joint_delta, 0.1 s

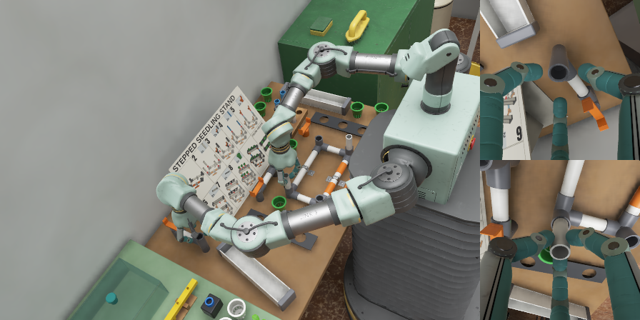R joints 91 -4 -100 87 -117 94 78, 434 119 111, 1 1 -100, -97 26 0, 17, tips 0 -16 146, 14 8 146, -15 9 146. L joints 76 46 -68 60 -144 117 57, 592 433 118, 0 0 -100, 9 100 0, 46, tips 0 31 147, 26 -15 147, -27 -15 147. Torso joints 333. Base. Camera -142 870 1329, 47 -46 -75, -83 -52 -20

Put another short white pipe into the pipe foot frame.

R494499496497496495502485t500509496i487492493m512493495 L500500500500500500500501i501500500m499500500 B500500500
